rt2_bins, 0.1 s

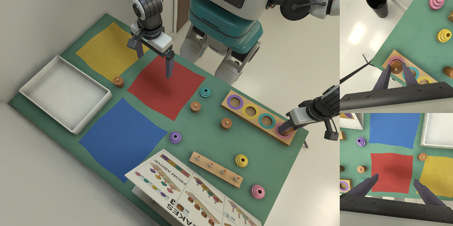R 438 -39 939, 0 0 -100, 0 -100 0, 128. L 279 484 832, 0 1 -100, 76 -64 0, 40. Base. Camera 749 289 1590, -28 -23 -93, -64 77 0

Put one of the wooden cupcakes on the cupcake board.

0 128 128 128 128 128 128 0 128 128 126 127 128 128 191 128 128 128
